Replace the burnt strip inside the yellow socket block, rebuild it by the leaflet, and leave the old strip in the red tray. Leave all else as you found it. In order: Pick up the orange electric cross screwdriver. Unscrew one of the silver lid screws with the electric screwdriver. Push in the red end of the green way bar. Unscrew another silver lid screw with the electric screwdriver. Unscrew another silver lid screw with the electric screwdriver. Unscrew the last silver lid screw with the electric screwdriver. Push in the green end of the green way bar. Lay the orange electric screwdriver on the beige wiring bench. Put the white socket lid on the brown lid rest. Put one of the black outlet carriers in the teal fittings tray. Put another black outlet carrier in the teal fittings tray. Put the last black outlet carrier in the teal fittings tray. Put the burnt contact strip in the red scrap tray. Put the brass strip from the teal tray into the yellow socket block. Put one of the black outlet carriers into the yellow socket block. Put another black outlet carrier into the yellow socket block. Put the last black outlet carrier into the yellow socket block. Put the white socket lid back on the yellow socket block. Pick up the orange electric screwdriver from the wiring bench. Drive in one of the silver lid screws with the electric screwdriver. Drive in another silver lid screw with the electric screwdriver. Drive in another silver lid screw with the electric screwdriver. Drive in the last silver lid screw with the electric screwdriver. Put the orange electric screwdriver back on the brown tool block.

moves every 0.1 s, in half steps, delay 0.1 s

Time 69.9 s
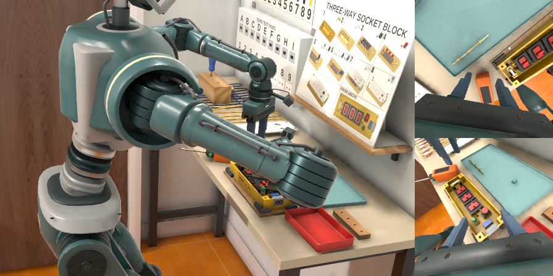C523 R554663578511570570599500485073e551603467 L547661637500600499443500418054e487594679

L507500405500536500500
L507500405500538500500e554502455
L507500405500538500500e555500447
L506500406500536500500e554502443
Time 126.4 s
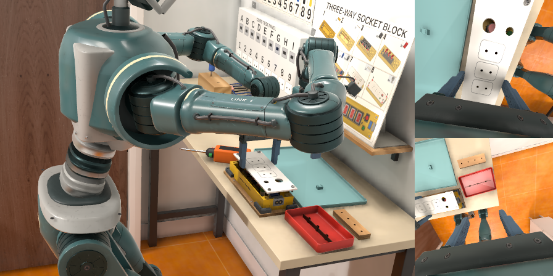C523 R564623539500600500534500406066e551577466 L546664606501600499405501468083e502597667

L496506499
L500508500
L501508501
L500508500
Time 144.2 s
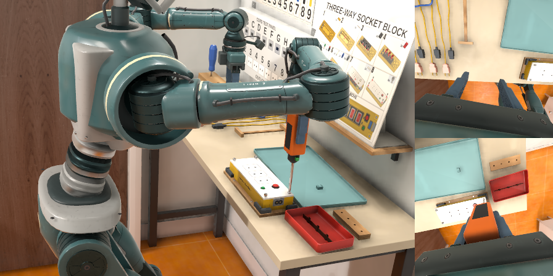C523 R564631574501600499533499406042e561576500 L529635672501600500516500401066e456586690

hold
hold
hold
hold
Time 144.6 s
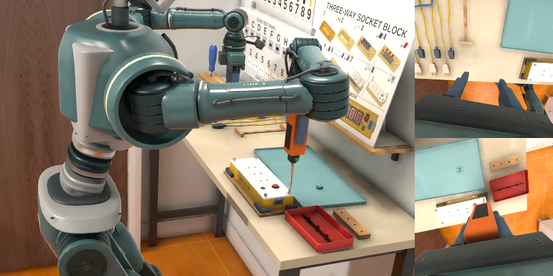C523 R564631574501600499533499406042e561576500 L529635672501600500516500401066e456586690

hold
hold
hold
hold
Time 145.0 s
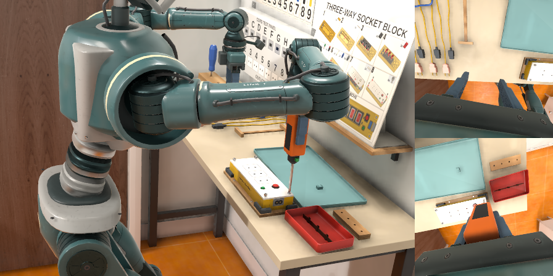C523 R564631574501600499534499406041e561576500 L529635673501600500516500401066e456586690

hold
hold
hold
hold
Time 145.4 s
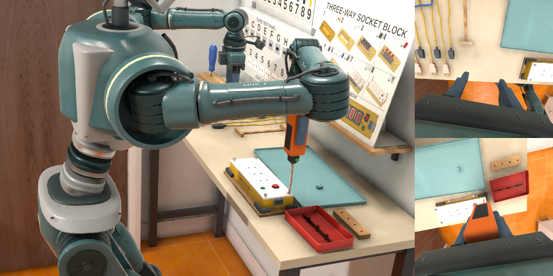C523 R564631574501600499535499406042e561576500 L529635673501600500516500401066e456586690

hold
hold
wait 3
R500510500501500501500
R500506500501496501500
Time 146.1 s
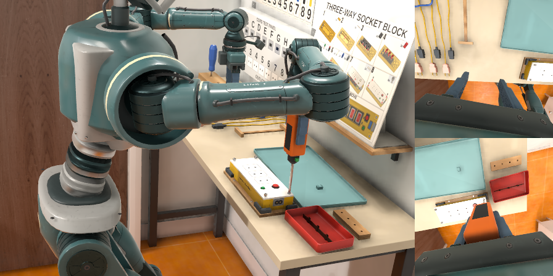C523 R564632574501600499535499406042e561576500 L529635672501600500516500401066e456586690

R500502500501492501500
R500498500501490501500
R500494500500494500500
R500486500
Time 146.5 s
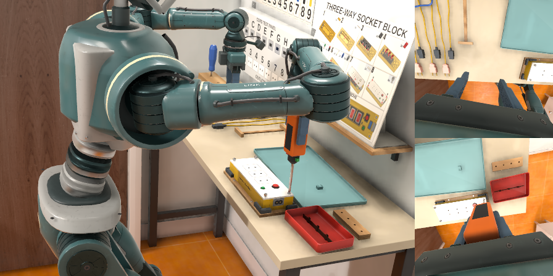C523 R564631574500600500540499408042e561577500 L529635673501600500516500401066e456586690

R496476499
R490470496
R473478491500504500500
R457490484500506500500
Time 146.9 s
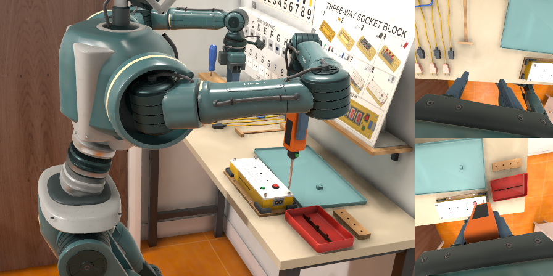C523 R563627574501600500541499409042e561575500 L529635673501600500516500401066e456586690

R444498480500508500500
R440500479500510500500
R454504484
R474508489499504501500
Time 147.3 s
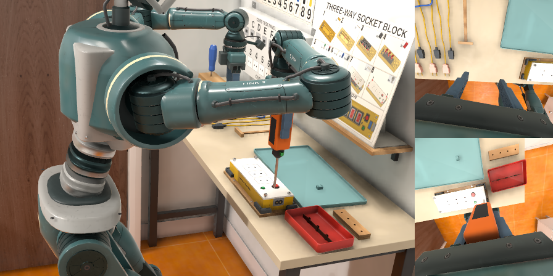C523 R552626570501600500535499406042e560574496 L529635673501600500516500401066e456586690

R490508496
hold
hold
hold
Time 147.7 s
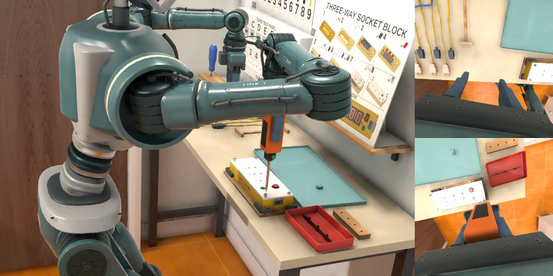C523 R548628569500600499533499406042e560574496 L529635673501600500516500401066e456586690

R500508500
R500518500e500500497
R500520500
R500516500
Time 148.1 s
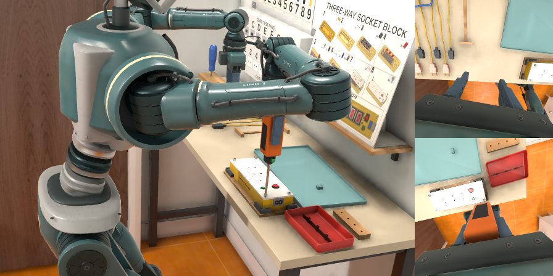C523 R548630569500600499533499406042e560575496 L529635673501600500516500401066e456586690

R500516500
R501518499501498501500
hold
hold
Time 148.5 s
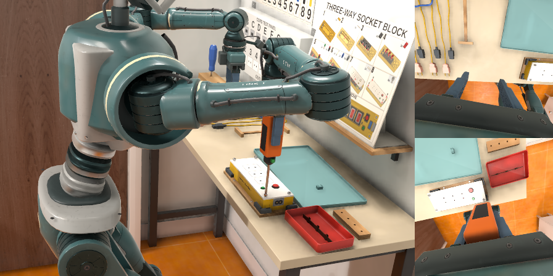C523 R548630569500600500534499406042e560574496 L529635673501600500516500401066e456586690

hold
hold
R500518500
hold
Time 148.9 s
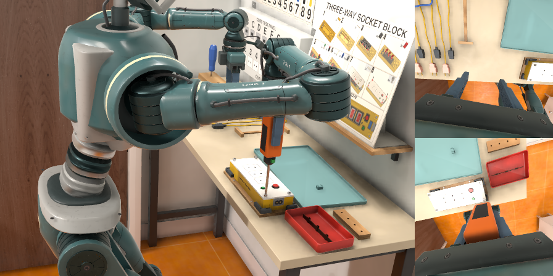C523 R548631569500600500534499406042e560575495 L529635672501600500516500401066e456586690

hold
R500518500
hold
R500518500
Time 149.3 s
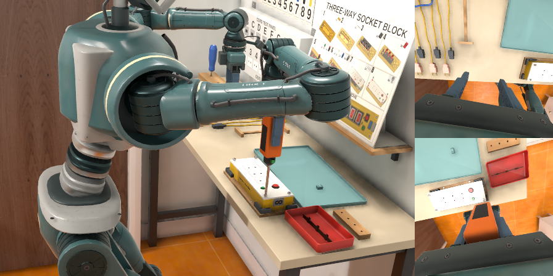C523 R548631569501600500534499406042e560575496 L529635673501600500516500401066e456586690

hold
hold
R500518500
hold
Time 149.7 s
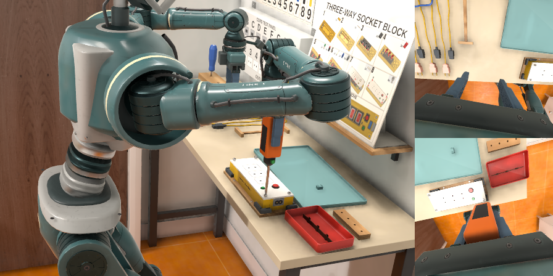C523 R548631569501600500534499406042e560575496 L529635673501600500516500401066e456586690

R500518500
hold
hold
R500518500
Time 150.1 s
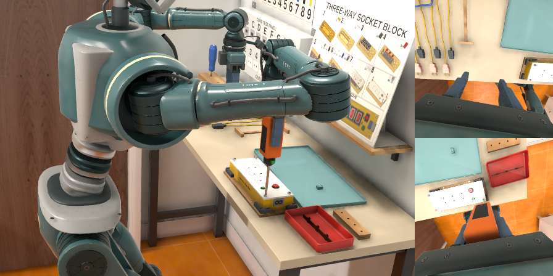C523 R548631569501600500534499406042e560575496 L529635672501600500516500401066e456586690

hold
hold
hold
hold
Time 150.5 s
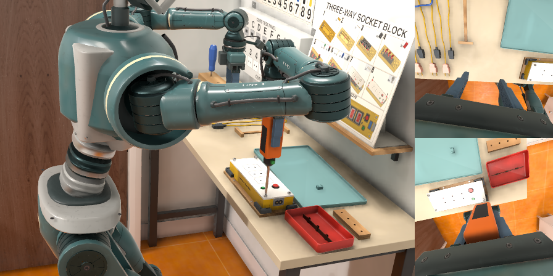C523 R548631569501600500534499406042e560575496 L529635673501600500516500401066e456586690

hold
hold
hold
hold
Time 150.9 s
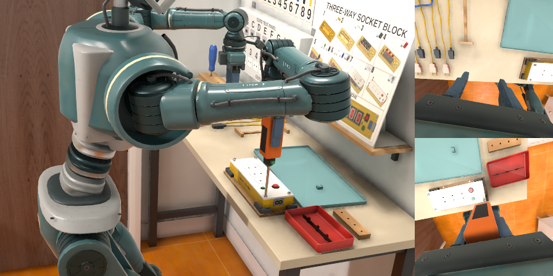C523 R548631569501600499536499407042e560575496 L529635673501600500516500401066e456586690

hold
hold
hold
hold
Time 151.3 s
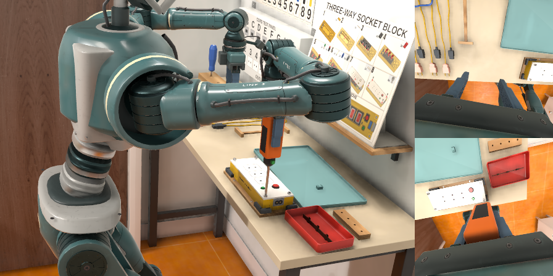C523 R548631569501600499536499407042e560575496 L529635673501600500516500401066e456586690

hold
R500512500501502501500
R500506500501498501500
R500502500501494501500
R500500500501490501500
R500494500
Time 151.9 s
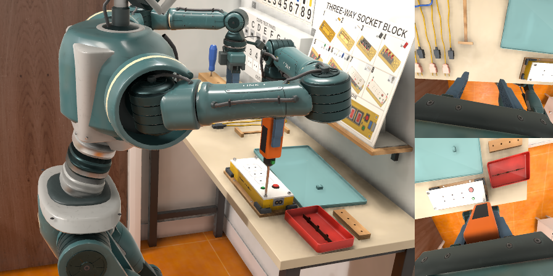C523 R548631569500600500538500408042e560575495 L529635673501600500516500401066e456586690

R499488501
R499476504500500500500
R496470510
R490478529
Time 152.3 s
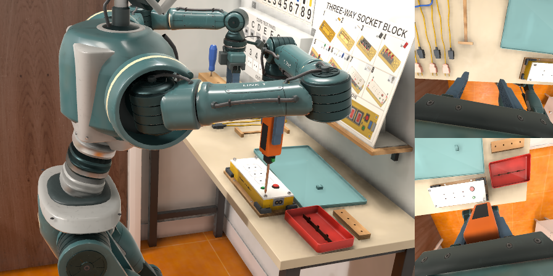C523 R548629569500600500541500409042e560574495 L529635673501600500516500401066e456586690

R484490549500502500500
R474498572500504500500
R467500590500504500500
R463500600500504500500
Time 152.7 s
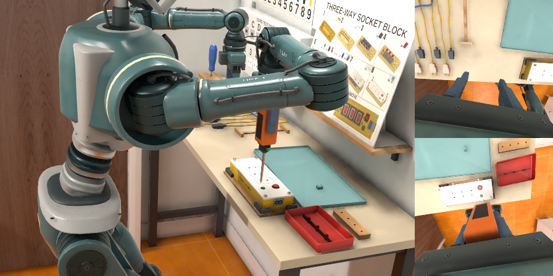C523 R545626579500600500539500408042e561572507 L529635673501600500516500401066e456586690

R463498603501504499500
R463498600501504499500e470490601
R465498599501506499500
R467498590
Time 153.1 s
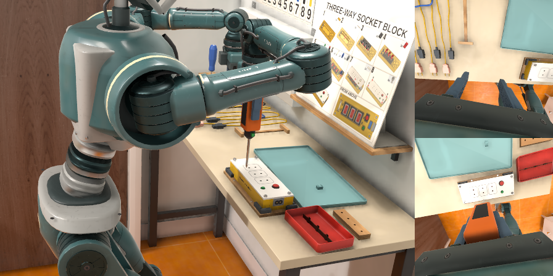C523 R538626599500600499537499407042e556571530 L529635673501600500516500401066e456586690

R472500576503504500500
R483504550
R491508527
R498506511
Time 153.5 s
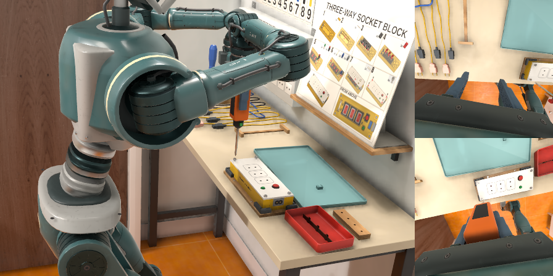C523 R531627618500600500534500406042e549572545 L529635673501600500516500401066e456586690

hold
hold
hold
R501506499
R501516499500502500500
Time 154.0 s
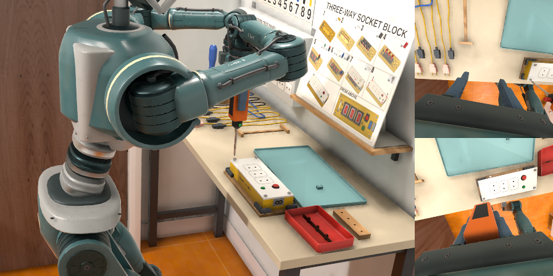C523 R531628619500600500534500406042e549573546 L529635673501600500516500401066e456586690

R501520499
R500518500
R500518500
hold
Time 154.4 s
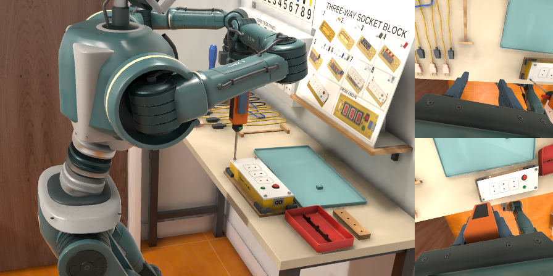C523 R531630619500600500533500406042e549574546 L529634672501600500516500401066e456586690

hold
hold
hold
hold
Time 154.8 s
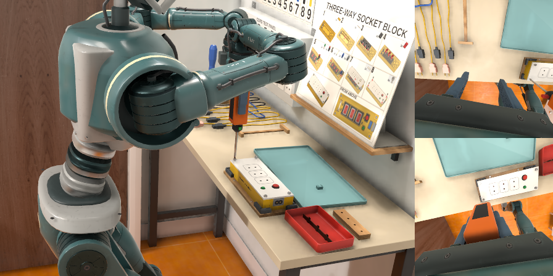C523 R531630619500600500533500406042e549574546 L529635672501600500516500401066e456586690

R500518500
hold
hold
hold
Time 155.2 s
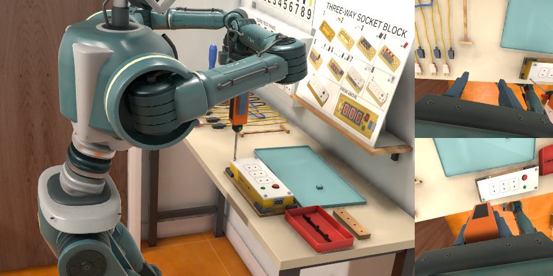C523 R531631619500600500533500406042e549574546 L529635672501600500516500401066e456586690

hold
R500518500
hold
hold
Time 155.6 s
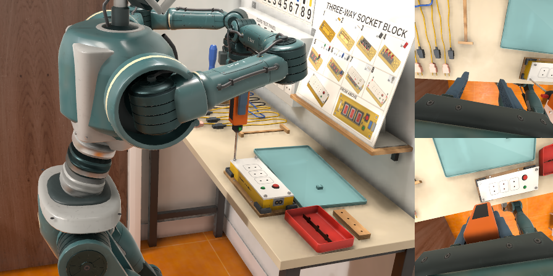C523 R531631619500600500533500406042e549574546 L529635672501600500516500401066e456586690

R500518500
hold
hold
R500518500
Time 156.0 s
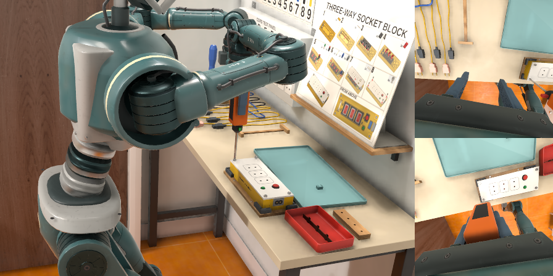C523 R531631619500600500533500406042e549574546 L529634672501600500516500401066e456586690

hold
hold
hold
hold
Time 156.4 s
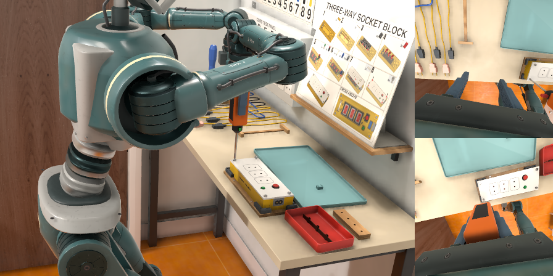C523 R531631619500600500533500406042e549574546 L529634672501600500516500401066e456586690

hold
hold
R500516500
hold
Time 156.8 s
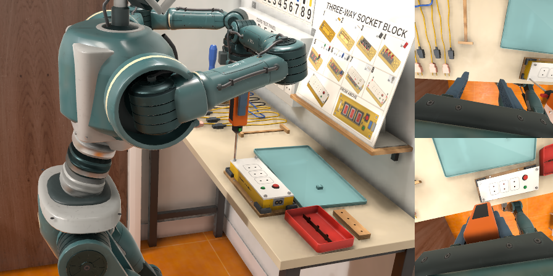C523 R531631619500600500533500406042e549574546 L529634672501600500516500401066e456586690

hold
hold
hold
hold
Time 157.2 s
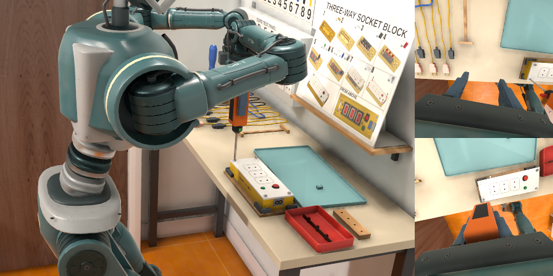C523 R531631619501600500534500406042e549574547 L529634672501600500516500401066e456586690

hold
hold
hold
R500510500501502501500
R500506500501496501500
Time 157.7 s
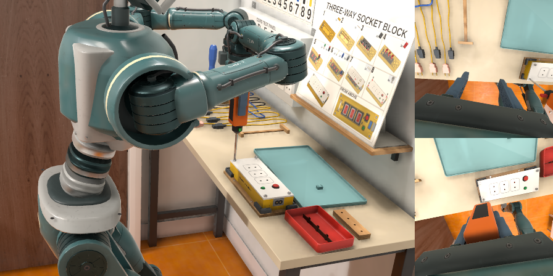C523 R531631619501600500535500406042e549574547 L529634672501600500516500401066e456586690

R500502500499492501500
R500498500499490501500
R500492500
R500486500
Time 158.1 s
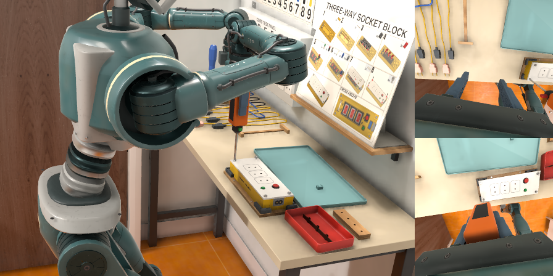C523 R531631619500600500540500408042e549574547 L529635673501600500516500401066e456586690

R501476501
R507472504
R524478509501504499500
R544490514501506499500
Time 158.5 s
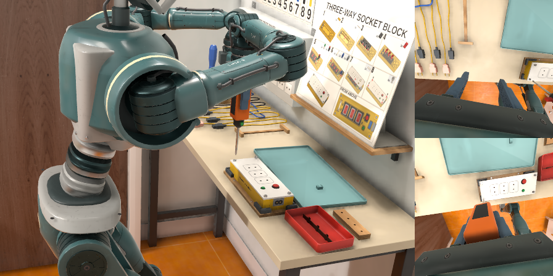C523 R532627620500600500540500408042e549573547 L529635673501600500516500401066e456586690

R559496520500508500500
R560500521500508500500
R546504516501506499500
R526508508501504499500
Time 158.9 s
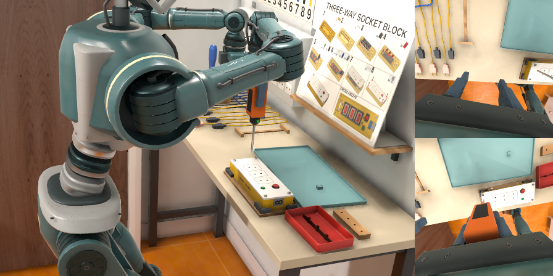C523 R543626623500600500535500406042e547573549 L529635673501600500516500401066e456586690

R510506504
hold
hold
hold
R500508500
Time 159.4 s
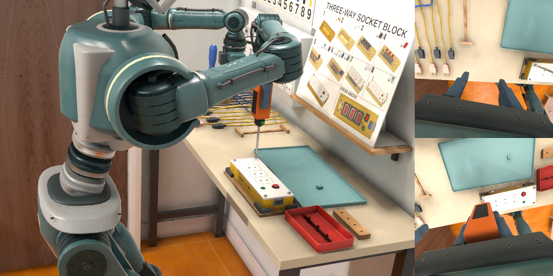C523 R547628624500600500533500406042e547574549 L529635673501600500516500401066e456586690

R500518500
R500522500
R501518499
R500516500
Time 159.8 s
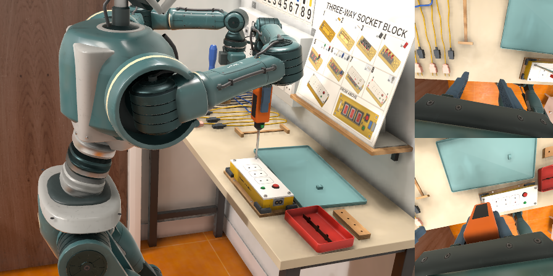C523 R547630624500600500533500406042e547576550 L529635673501600500516500401066e456586690

R500518500
hold
hold
hold
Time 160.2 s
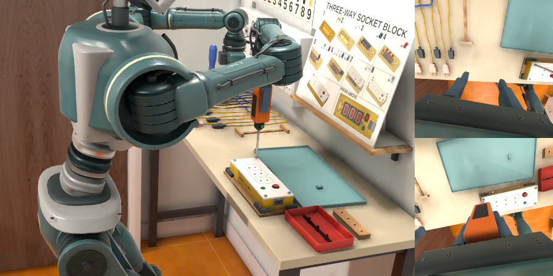C523 R547630624501600500533500406042e547576549 L529635672501600500516500401066e456586690

hold
R500518500
hold
R501518501
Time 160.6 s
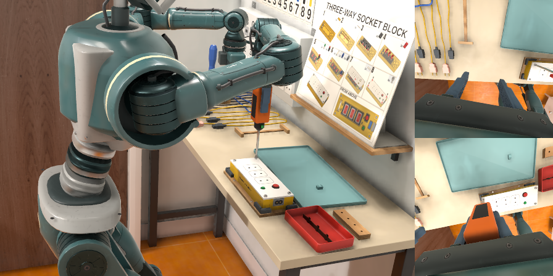C523 R547631624501600500533500406042e547576549 L529635672501600500516500401066e456586690

R501518501
hold
R500518500
hold
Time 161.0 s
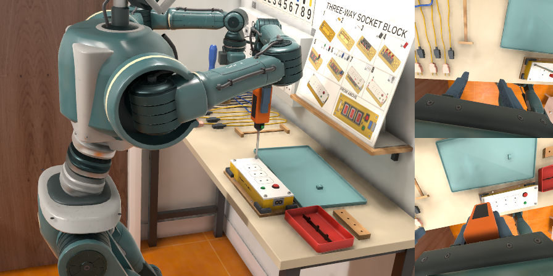C523 R547631624501600500533500406042e547576550 L529634672501600500516500401066e456586690

R500518500
hold
R500518500
hold
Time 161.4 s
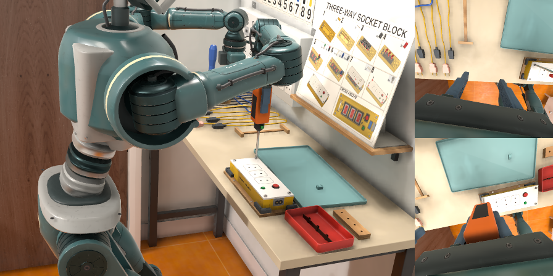C523 R546631624501600500533500406042e547576549 L529634672501600500516500401066e456586690

R501518501
hold
R500518500
R500518500
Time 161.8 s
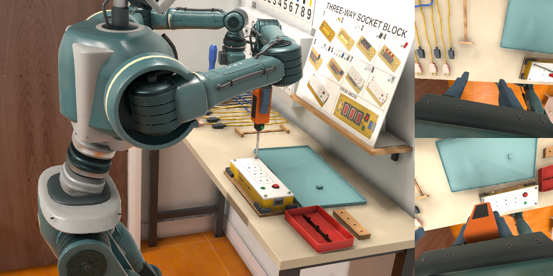C523 R547631624500600500533500406042e547576550 L529634672501600500516500401066e456586690

hold
hold
hold
hold
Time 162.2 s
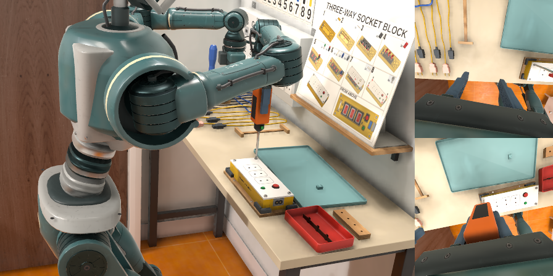C523 R547631624501600500533500406042e547576549 L529634672501600500516500401066e456586690

hold
hold
hold
hold
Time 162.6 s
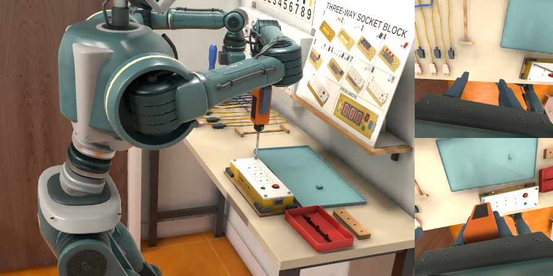C523 R546632624501600500535500406042e547576550 L529634672501600500516500401066e456586690

hold
hold
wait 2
R500510500501502501500
R500504500500498500500
